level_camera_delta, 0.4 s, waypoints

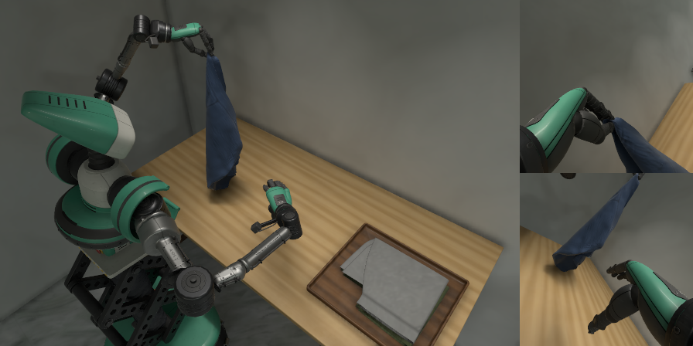R -11 926 871, -14 82 56, -20 -57 79, 96, tips 15 -12 123, 21 106 124, 4 106 125, -13 107 122, -28 104 102. L -192 514 1174, 55 82 13, -80 57 -20, 0, tips 16 -35 123, 21 -48 125, 5 -47 126, -12 -47 122, -28 -48 109. Base. Camera 1930, -3 67 74, 100 5 0

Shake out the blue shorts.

R500500500 L500499500t504467484i497520490m500511494r500499500l500499500
